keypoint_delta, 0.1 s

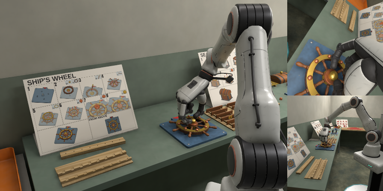R 207 556 1038, 8 100 4, -94 9 -34, 10, tips 11 43 155, 38 85 157, 9 63 99, -14 59 88, -31 58 79. Base. Camera 603, 0 38 92, 100 1 0

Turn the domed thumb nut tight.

R500500500491501497509499503t500508499i500493499m500500499r500500499l500500500 B500500500
